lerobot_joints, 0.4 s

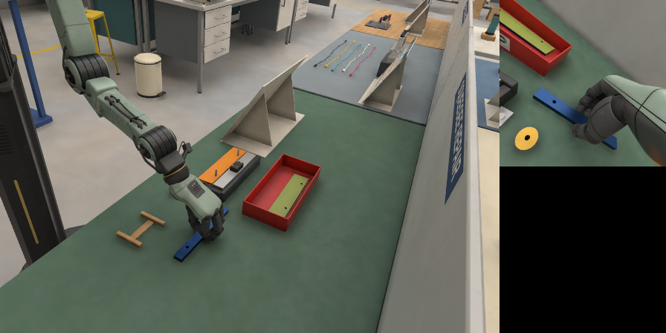R joints 69 15 71 12 -51 -20, 345 -534 19, 0 0 -100, 60 -80 0, 24, tips 20 34 149, 31 78 150, 8 77 150, -13 49 80. Torso joints 825. Base. Camera 118 -1179 712, 38 72 -57, 91 -41 10
{"j1.pos": 68.5, "j2.pos": 15.3, "j3.pos": 71.1, "j4.pos": 11.8, "j5.pos": -51.0, "j6.pos": -19.8, "grip.pos": 21, "thumb_x.pos": 19.7, "thumb_y.pos": 34.3, "thumb_z.pos": 148.5, "index_x.pos": 30.6, "index_y.pos": 77.7, "index_z.pos": 150.0, "middle_x.pos": 8.3, "middle_y.pos": 76.8, "middle_z.pos": 149.9, "ring_x.pos": -13.4, "ring_y.pos": 48.6, "ring_z.pos": 79.5, "t1.pos": 825.4, "forward.pos": 0.0, "left.pos": 0.0, "turn_left.pos": 0.0}

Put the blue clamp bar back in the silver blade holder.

{"j1.pos": 68.5, "j2.pos": 15.3, "j3.pos": 70.9, "j4.pos": 11.8, "j5.pos": -51.0, "j6.pos": -19.8, "grip.pos": 5, "thumb_x.pos": 21.6, "thumb_y.pos": 52.9, "thumb_z.pos": 143.6, "index_x.pos": 29.8, "index_y.pos": 66.5, "index_z.pos": 147.5, "middle_x.pos": 7.4, "middle_y.pos": 66.9, "middle_z.pos": 146.2, "ring_x.pos": -13.4, "ring_y.pos": 48.6, "ring_z.pos": 75.5, "t1.pos": 825.3, "forward.pos": 0.1, "left.pos": 0.0, "turn_left.pos": 0.0}
